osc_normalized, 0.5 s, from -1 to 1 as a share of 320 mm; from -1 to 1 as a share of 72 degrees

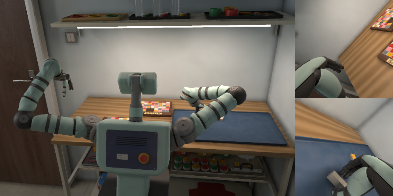R 505 -320 872, 0 0 -100, 48 -88 0, 31, tips 13 18 105, 18 61 106, 3 61 105. L 334 419 1092, 0 0 -100, -100 0 0, 81, tips 13 10 103, 18 -89 104, 3 -90 105. Base. Camera -914 -233 1643, 90 15 -41, 15 -99 -3

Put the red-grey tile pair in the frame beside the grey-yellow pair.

[-0.024, 0.041, 0.008, 0.000, 0.000, 0.000, 0.22, 0.000, 0.000, 0.000, 0.000, 0.000, 0.000, 0.000, 0.000, 0.000, 0.000, 0.000, 0.000, 0.000, 0.000, 0.000, -1.00, 0.000, 0.000, 0.000, 0.000, 0.000, 0.000, 0.000, 0.000, 0.000, 0.000, 0.000, 0.000]
